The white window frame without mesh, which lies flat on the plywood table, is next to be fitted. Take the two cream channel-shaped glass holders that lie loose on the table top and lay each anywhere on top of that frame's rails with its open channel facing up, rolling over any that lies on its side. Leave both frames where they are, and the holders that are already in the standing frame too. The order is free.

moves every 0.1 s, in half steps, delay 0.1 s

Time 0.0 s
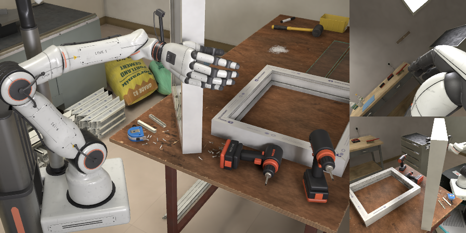C532 R535634540597520512515488402136t521485675i530648677m506649678r482650673l460647646e388628498

hold
Ri499500500m500498500
Ri497500500m500473498r500485502l500497502
Ri494500500m501437479r501441491l502469509
Ri493500499m502424446r502417458l509424494
Rm503446440r503431425l510415454
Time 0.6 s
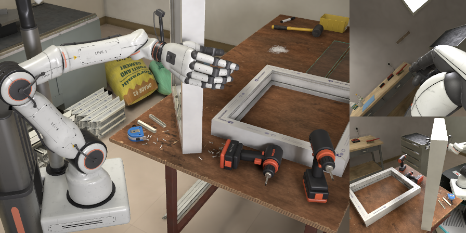C532 R535634540597520512515488402117t521484675i525648677m506598665r483606670l462625654e388628498

R501500498m502479458r502470436l506447436
Rl501486452
Rm500499491r501500492l500500482
Ri500501500m500500494r501500497l501502492
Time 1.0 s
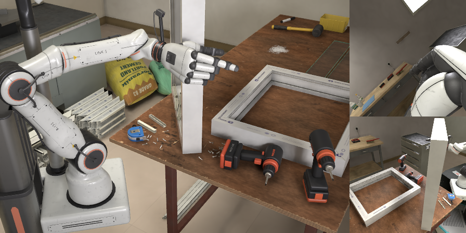C532 R535634540597520512515488402097t521484675i522643678m509562611r485557596l469554591e388628498

R496504499499502504500t500506501i500496500
R487510496496504507500t500511501i500490500
R477520493491506514500t500513501i500488500
R468528490490508520500t500513500i500489500
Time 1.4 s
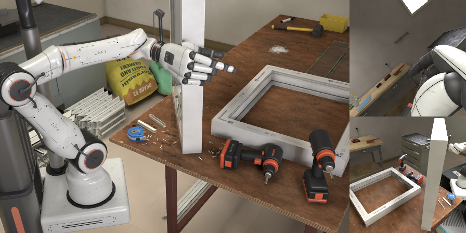C532 R533636539597524509513487402084t522493676i522635678m509562606r486557594l470555585e388628497

R459536489488508525500t500512500i500488500
R455542490487506529500t500512500i500488500
R452544491487506534500t500513500i500489500
R452544493488504536500t500512500i500488494
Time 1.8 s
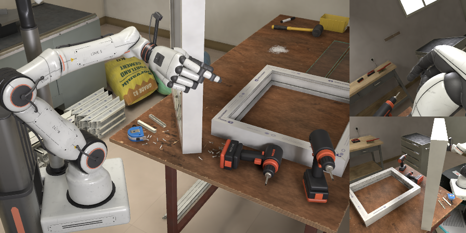C532 R523645536590543501511480403061t522509677i522620678m509562606r486557594l470555585e389630492

R449544496488502536500t500510499i500488488
R451542497490498537500t500509494i501488481
R451542501490496537500t500510486i501490485
R450540505490494537500t501508483i502490491
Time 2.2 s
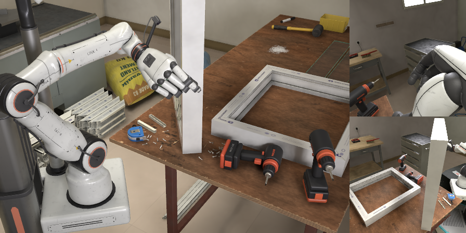C532 R511655535575566496517476404037t522523673i523602661m509562606r486557594l470555585e391631487

R451538510493490536500t500503491i501497497
R453534515495486536500t501505491i500497499
R455534522495482534500t501510495i500497500
R457534530496480532500t499502501i500497499m500500499r500500499l500500499
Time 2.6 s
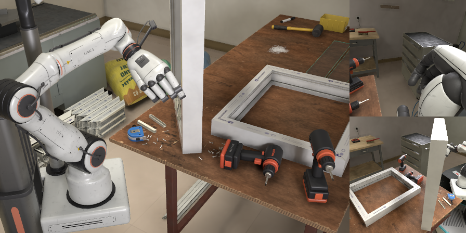C532 R499664538556583498531477408026t523532657i524596656m509562606r486557594l470555585e393633483

R458536539497476529500t500505500i501492497m500500496r500500496l500500496
R461538551500474525500t501500498i500499500m500499500r499500500l500500499
R461544557502470521500m500500502l500500501
R462548566501468517500t501501499r500500502
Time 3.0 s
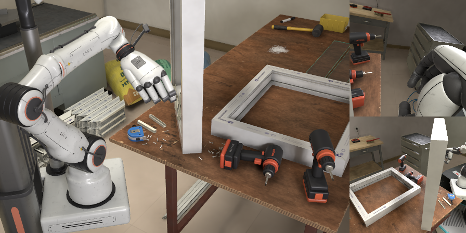C532 R489673548539592505551483415018t523537655i525592655m509561604r486557592l470555583e397634479

R464546566502466513500t500504499i500498500m500501500l501500500
R467544565503464509500t501508498i501493498m500500496r500501496l501501497
R467542559504464508500t500502500i500501500m500500501r500500501l501500500
R468540553503462505500m500500502r500500501
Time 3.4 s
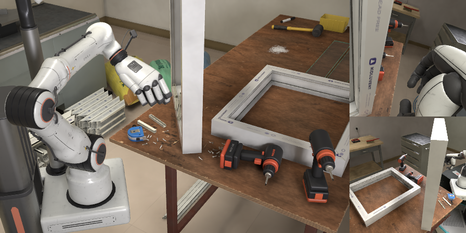C532 R481684563529595513571488431012t524542654i525590655m509562603r486557591l470556583e406634475

R474534550501462503500i499504501
R476528549502462501500
R481526553500462500500
R486524556498462499500
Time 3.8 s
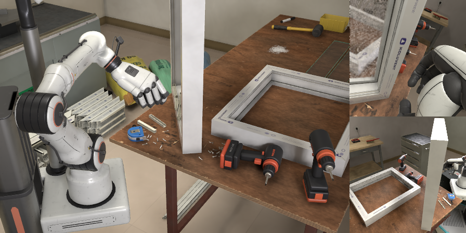C532 R475691575523595520588488454016t524540655i524594656m509562606r486557594l470556584e412635472

R492522565496462499500
R493522573497464497500
R499526577497464497500
R502528580497464497500
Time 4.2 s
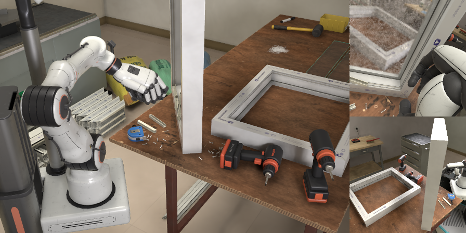C532 R473697589519596521597485479016t524540655i524594656m509562606r486557594l470556584e415633475

R505530577497464495500
R507532571497464495500
R507536565495464494500
R503538558492464493500
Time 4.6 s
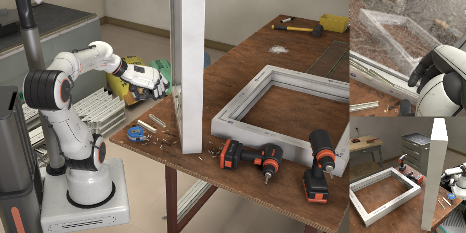C532 R474704606516597520598482507016t524540655i524594656m509562606r486557594l470556584e414627485

R499540548487468494500
R497542543483472495500
R496544539478474495500
R495542534477476495500
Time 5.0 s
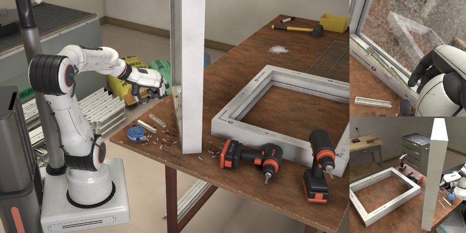C532 R474714616516598510593481532016t524540655i524594656m509562606r486557594l470556584e416622497

R493542529474478496500
R492542527472480495500
R492546525470482495500
R495548523470484495500
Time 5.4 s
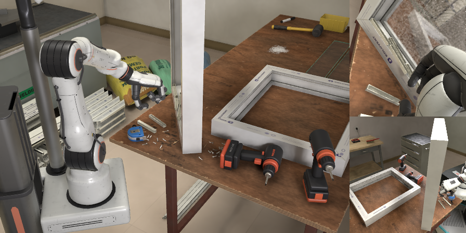C532 R472723622519598491586488550016t524540655i524594656m509562606r486557594l470556584e419618513

R497552522472486495500
R502554521478488495500
R506548514488492498500
R508534509496496499500
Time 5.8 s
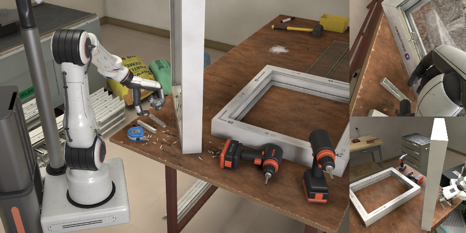C532 R472735626524593474580496560016t524540655i524594656m509562606r486557594l470556584e422617532

R507520504
hold
R501500498502500501500
hold
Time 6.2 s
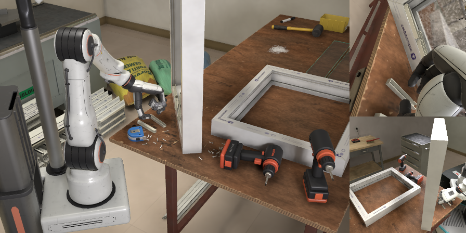C532 R473738627525593473579497561016t524540655i524594656m509562606r486557594l470556584e423617537

R501498498
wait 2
R501498496
R501496496
hold
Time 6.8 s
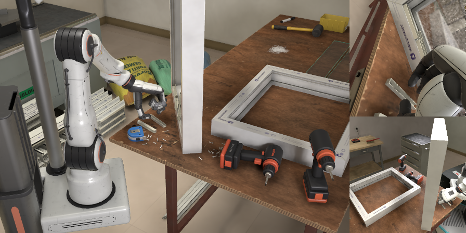C532 R474738627524593473579496561016t524540655i524594656m509562606r486557594l470556584e423617537

hold
R501500498t500502500
R503500499499500502500t500503500i500499500
R504500499496500505500t501505499i501497499m500500498r500500498l500500499
R507498498494498506500t500501500i500498500m500500499r500500501l500500501
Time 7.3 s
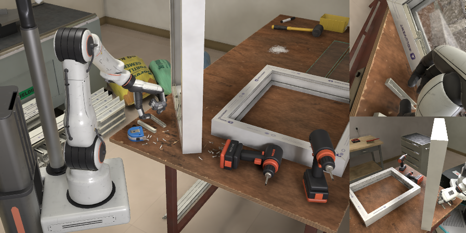C532 R474738627524593473580497561015t524542655i524594656m509562606r486557594l470556584e423617536

R507498498494498506500t500500499i500499500r499500500l501500500
R507500498496500507500t500501499i500497499m500500498r500501498l500500498
R507502498495500509500t500499500i500499500m500500501r500501500l500500499
R506502500496498507500t500501499i500497499m500500499r500500499l500500499
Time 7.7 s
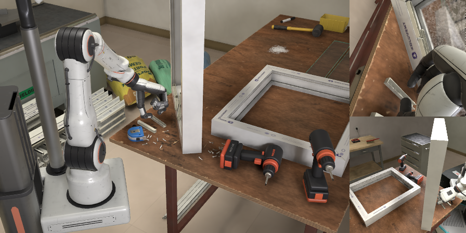C532 R475738626519593469579504561012t524544654i525592656m509562604r486557593l470556584e423618538

R504502499496498505500t500498501i500501501m500500502r500500502l500500502
R503504497496500505500
R503506499i500501501r500500501
R501508498
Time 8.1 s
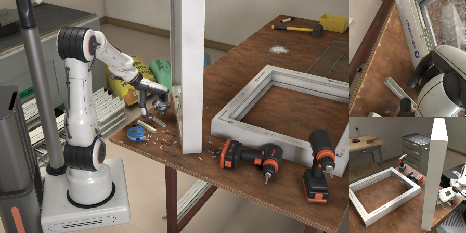C532 R476739626515593466578510561012t524543654i525591656m509561605r486557594l469555585e424618540

R501508498l501500500
R501508498
R501510498
R499510497
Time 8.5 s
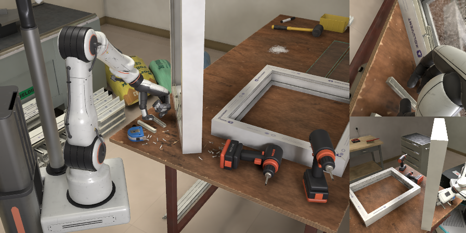C532 R476741626514593466578511561013t524542655i525592657m509561605r486557594l470556585e425618541

R499508497
R501508498
R501510498
R501510498
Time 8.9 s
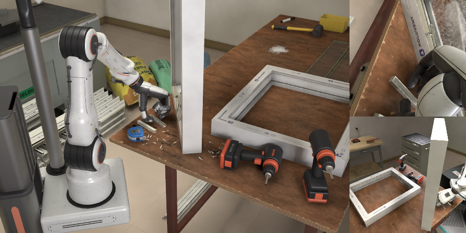C532 R476744626514593466578510561013t524542655i525592657m509561605r486557594l470556585e425618542

R499496497
hold
hold
R501500498
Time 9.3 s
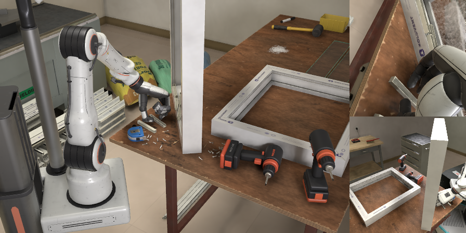C532 R476744626514593466578510561013t524542655i525591657m509562605r486557594l470556585e425618542

hold
hold
Rt500505500i500495500
hold
Ri500495500
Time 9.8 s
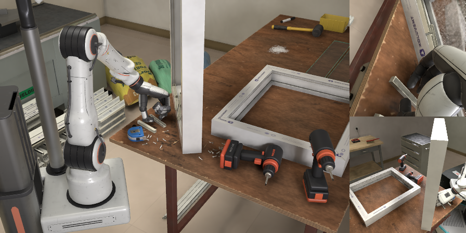C532 R476744626514593466578510561009t524544655i525589657m509562605r486557594l470556585e425618542

Rt500502500i501495500
Rt500502500i501495500
Rt500503500i501494500
Rt500503500i500495500
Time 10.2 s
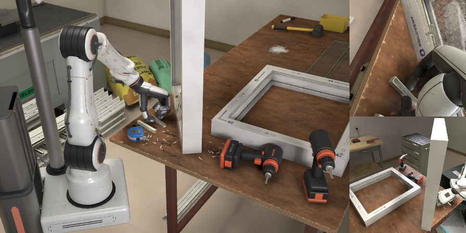C532 R476744626514593466578510561003t524548655i526583657m509562605r486557594l470556585e425618542

Rt500504500i500495500
Rt500500499i500499499
Rt501502498i501497498m500500499r500500498l500500498
Rt501504497i501495496m500499495r500500496l501500496
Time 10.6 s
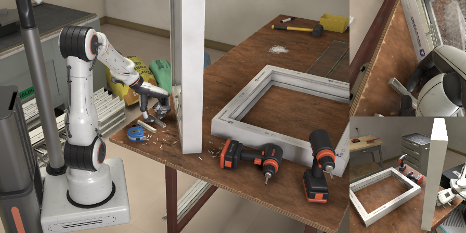C532 R476744626514593466578510561000t524549655i526580657m509561605r486557594l470556585e425618542

Rt501505498i501495497r500500496
R501498498t501506498i501494497m500500495r500500496l501501496
R501494498i501494498m500500495r500500496l501501496
R501486498r500500496
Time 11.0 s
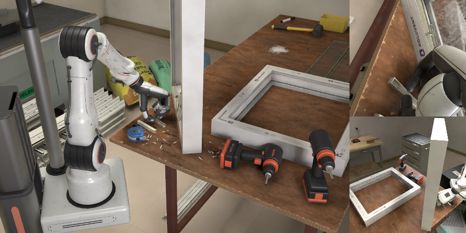C532 R476743626514593466578510561000t525550654i526579656m509561599r486557589l470556580e425618542

R499480497t500506498m500500496r500501496l500501497
R499474497m500500496r500501496l500501497
R501472498
R500478500m500501496r499501496l500501497
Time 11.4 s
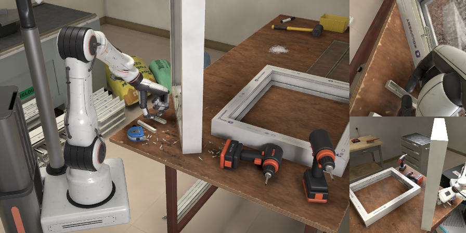C532 R476739626514593466578510561000t524550655i526579657m509561594r486558584l470558575e424618540

R501490498
hold
Rt501506497m500502498r500502499l500501499
hold
R499492497
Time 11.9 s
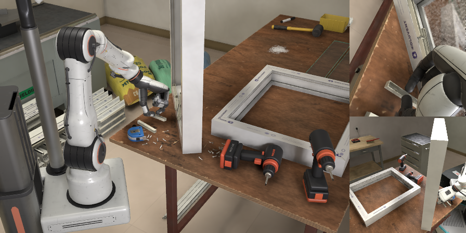C532 R476737626514593466578510561000t524550655i526579657m509563590r486559580l469559573e424618538

R499480497r499502499
R499466491506506500500
R496456480513512500500
R492452466520516498500
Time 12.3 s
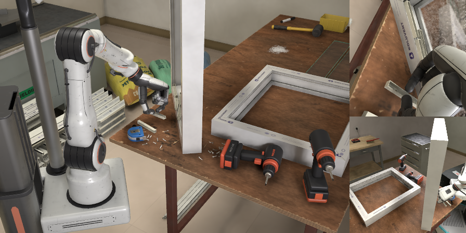C532 R475733626514594467579509560000t524550655i526579657m509564589r485561579l469559572e423617535

R490450459525520500500
R492452453525524500500
R494456452525524500500
R495458450525524500500
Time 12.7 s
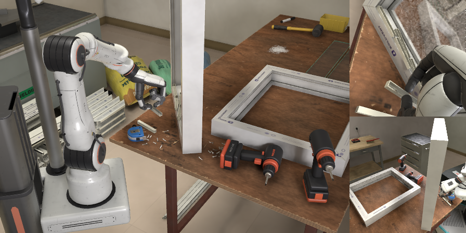C532 R473723618511598483588498548000t524550655i526579657m509564589r485561579l469559572e419617517

R499458445523526499500
R500456439521528500500
R502456434518530502500
R507458427515530500500
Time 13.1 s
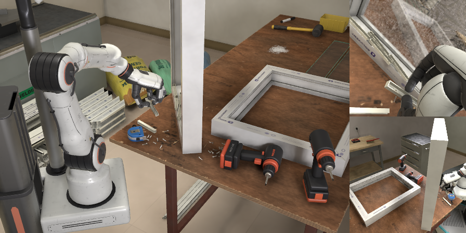C532 R473714608511599501595490529000t524550655i526579657m509564589r485561579l469559572e415622497

R510462421510532501500
R510468417505534504500
R510476415498534506500
R511488418491536508500
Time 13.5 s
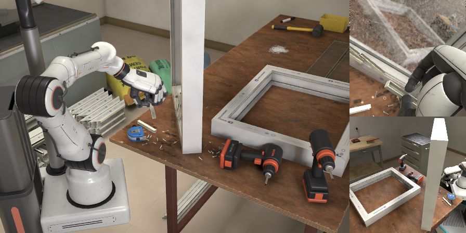C532 R474705591511599509599489505000t524550655i526579657m509564589r485561579l469559572e410630480

R510500421487534508500
R513512425482532509500
R516520430478530510500
R519526435474528510500
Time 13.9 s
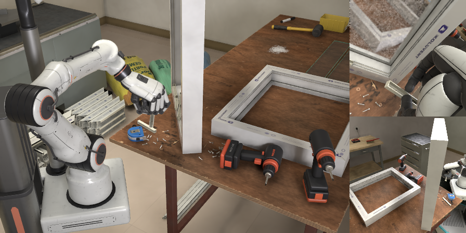C532 R475705573506600501598494480000t524550655i526579657m509564589r485561579l469559572e404633478

R523532434471526512500
R529538434470520514500
R536542434472512516500
R545542439474500517500
